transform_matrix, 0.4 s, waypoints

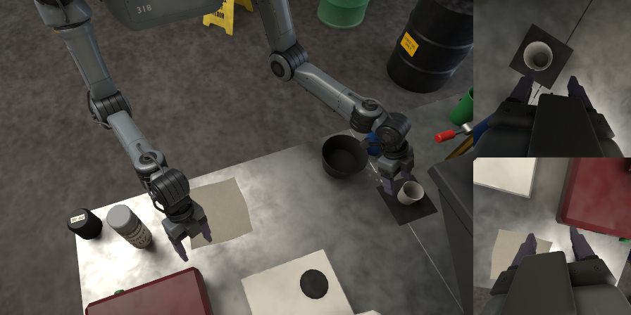R 597 -129 156, 42 3 -91, 39 -91 15, 68. L 596 497 95, 42 20 -88, 36 -93 -3, 68. Base. Camera 848 -74 1016, -47 13 -87, 32 95 -3
right matrix: 0.817 0.391 0.424 0.597 0.419 -0.908 0.030 -0.129 0.396 0.153 -0.905 0.156; gripper: 0.068
left matrix: 0.829 0.363 0.425 0.596 0.306 -0.931 0.197 0.497 0.467 -0.033 -0.883 0.095; gripper: 0.068
base: 0.000 0.000 0.000

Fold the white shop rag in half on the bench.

right matrix: 0.748 0.553 0.367 0.560 0.608 -0.792 -0.044 -0.125 0.266 0.257 -0.929 0.145
left matrix: 0.894 -0.050 0.445 0.569 -0.095 -0.992 0.080 0.397 0.437 -0.114 -0.892 0.088
